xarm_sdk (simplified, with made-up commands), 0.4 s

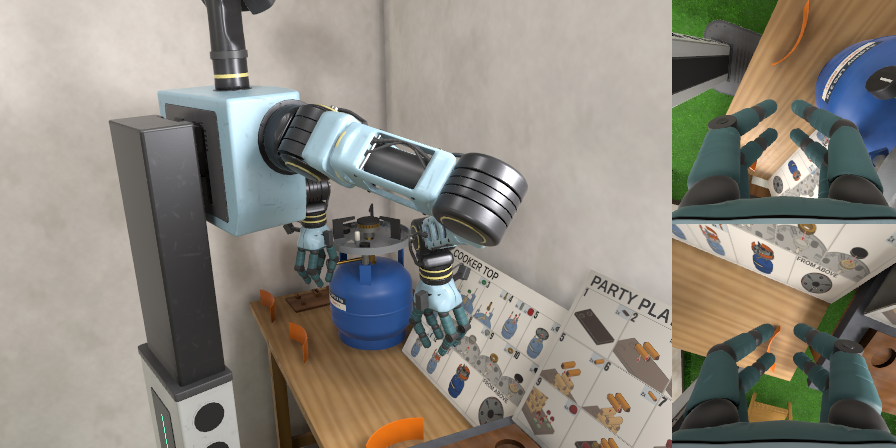R 301 -269 910, 9 1 -100, 10 -99 0, 19, tips 19 -18 131, 19 18 131, -19 19 131, -19 -18 131. L 265 98 932, 1 1 -100, 96 29 2, 14, tips 19 15 131, 19 -15 131, -19 -15 131, -19 15 131. Base. Camera -391 -957 1466, 53 79 -31, 82 -58 -5
right.set_servo_cartesian([301.2, -269.2, 910.0, 180.0, -5.3, 5.9])
right.set_gripper_position(147)
right.move_thumb(18.6, -17.7, 131.3)
right.move_index(18.6, 17.8, 131.4)
right.move_middle(-18.6, 18.5, 131.4)
right.move_ring(-18.6, -18.2, 130.8)
left.set_servo_cartesian([265.4, 98.1, 932.1, 179.1, -0.2, 107.1])
left.set_gripper_position(106)
left.move_thumb(18.6, 15.2, 131.2)
left.move_index(18.6, -15.0, 131.3)
left.move_middle(-18.6, -15.1, 131.3)
left.move_ring(-18.6, 15.0, 130.9)
base.move(0.0, 0.0, 0.0)

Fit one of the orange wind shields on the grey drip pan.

right.set_servo_cartesian([212.6, -241.2, 825.4, 180.1, -1.4, -1.0])
right.set_gripper_position(146)
right.move_thumb(18.6, -17.6, 131.3)
right.move_index(18.6, 17.7, 131.4)
right.move_middle(-18.6, 18.4, 131.4)
right.move_ring(-18.6, -18.1, 130.9)
left.set_servo_cartesian([228.1, 186.9, 851.7, 179.4, -0.4, 107.0])
left.set_gripper_position(107)
left.move_thumb(18.6, 15.3, 131.2)
left.move_index(18.6, -15.0, 131.2)
left.move_middle(-18.6, -15.0, 131.4)
left.move_ring(-18.6, 15.1, 130.8)
base.move(0.1, 0.0, 0.0)
